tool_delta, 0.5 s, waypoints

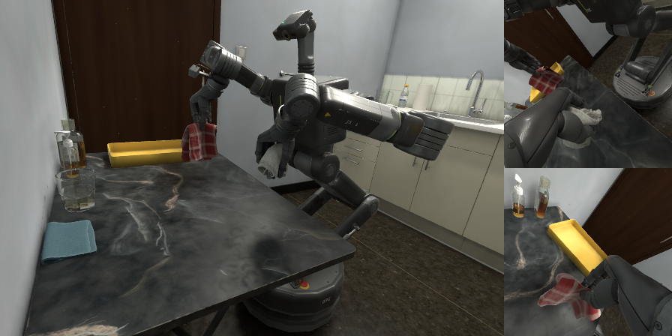R -162 175 907, 0 100 -1, -72 0 69, 1, tips 16 36 125, 21 51 126, 3 51 126, -13 47 121, -28 49 110. L 85 230 664, 0 100 0, 31 0 -95, 11, tips 16 -32 124, 21 -58 126, 4 -58 126, -12 -53 122, -28 -54 109. Base. Camera 1103, 3 33 94, 100 -8 0

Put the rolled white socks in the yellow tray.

R498501494500499498499t501517494i499490496m501496498r500500500l500501500 L500500498500500500497t500498499i500501500m500500500r500501500l500500500 B500500500
